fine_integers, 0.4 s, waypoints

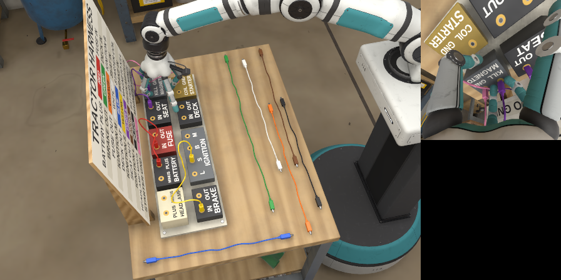R 777 -205 79, 9 0 -100, 100 0 9, 62, tips 0 -38 147, 113 -37 129, 20 33 146, -18 37 146, -113 -36 129. Base. Camera 731 747 1171, -6 -55 -84, -98 18 -5
77696,-20518,7937,21730,21834,998,6220,0,-3785,14674,11261,-3691,12916,2015,3294,14578,-1828,3651,14607,-11281,-3645,12906,0,0,0

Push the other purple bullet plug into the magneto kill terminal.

77507,-20482,7930,21737,21843,984,5998,0,-3769,14657,11337,-3683,12833,2190,3129,14630,-2231,3032,14697,-11323,-3655,12909,-2,0,0
